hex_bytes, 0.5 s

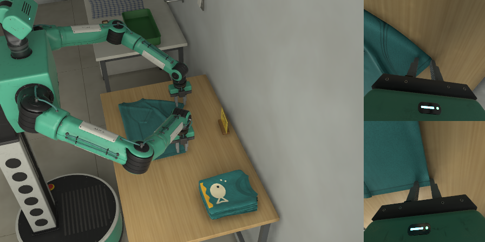R -36 1420 1284, 0 100 1, 97 0 26, 29. L -42 1420 1608, 0 100 1, 96 -1 26, 32. Base. Camera 1438, -2 69 72, 100 3 0

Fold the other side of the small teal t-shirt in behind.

80480483B800800800BBF8057FD843800800800BD9800800800
